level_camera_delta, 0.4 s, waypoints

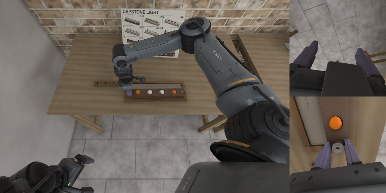R -94 670 380, 1 100 1, 10 1 -100, 34. L -216 488 -47, 0 100 0, 45 0 89, 94. Base. Head -52 63. Camera 1566, 0 89 45, 100 0 0

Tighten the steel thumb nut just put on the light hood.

R500500500500405499500 L500500500 B500500500 E501500
